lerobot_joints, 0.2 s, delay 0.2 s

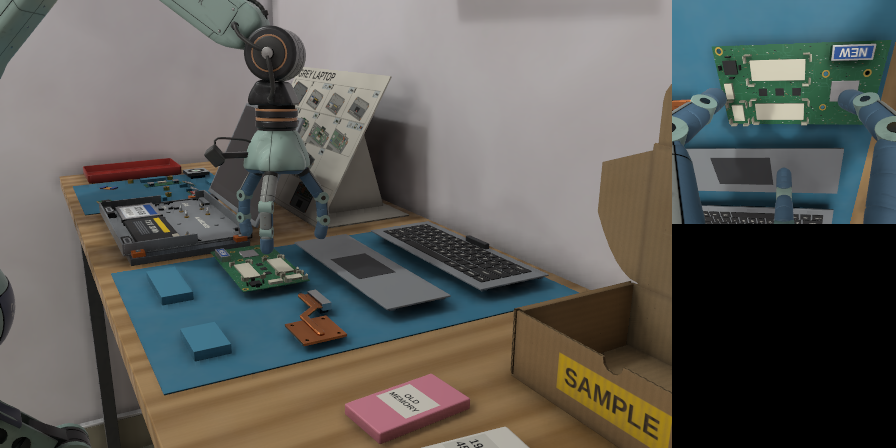R joints 34 28 90 1 54 -91, 418 -314 63, -5 -6 -100, 55 83 -8, 114, tips 0 -67 147, 55 32 148, -56 32 148. Torso joints 210. Base. Camera 99 -1183 345, 41 87 -28, 90 -43 -2
{"j1.pos": 34.0, "j2.pos": 28.3, "j3.pos": 89.7, "j4.pos": 1.4, "j5.pos": 54.2, "j6.pos": -90.9, "grip.pos": 80, "thumb_x.pos": 0.0, "thumb_y.pos": -67.0, "thumb_z.pos": 147.3, "index_x.pos": 55.3, "index_y.pos": 31.7, "index_z.pos": 147.5, "middle_x.pos": -55.7, "middle_y.pos": 32.2, "middle_z.pos": 147.7, "t1.pos": 210.5, "forward.pos": 0.0, "left.pos": 0.0, "turn_left.pos": 0.0}

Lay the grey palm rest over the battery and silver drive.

{"j1.pos": 35.7, "j2.pos": 41.2, "j3.pos": 65.7, "j4.pos": -0.2, "j5.pos": 63.0, "j6.pos": -111.4, "grip.pos": 87, "thumb_x.pos": 0.0, "thumb_y.pos": -70.0, "thumb_z.pos": 146.4, "index_x.pos": 60.5, "index_y.pos": 34.8, "index_z.pos": 146.4, "middle_x.pos": -60.8, "middle_y.pos": 35.0, "middle_z.pos": 146.2, "t1.pos": 210.5, "forward.pos": -0.1, "left.pos": -0.1, "turn_left.pos": 0.0}
